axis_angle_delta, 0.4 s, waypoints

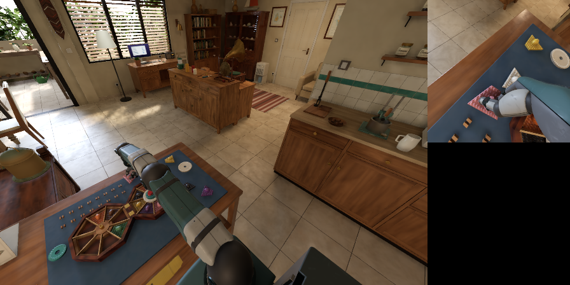R 783 48 905, 11 60 -79, 3 -80 -60, 0, tips 51 43 119, 21 49 121, 5 40 64. Base. Camera 2 113 1650, 57 -55 -61, -70 -72 0

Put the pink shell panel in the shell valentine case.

position: -0.4 0.3 3.8; rotation: 0.00 0.01 1.00 1.0; thumb: -0.5 0.2 0.1; index: 0.0 -0.1 0.0; middle: 0.0 0.0 0.0
base: 0.0 0.0 0.0
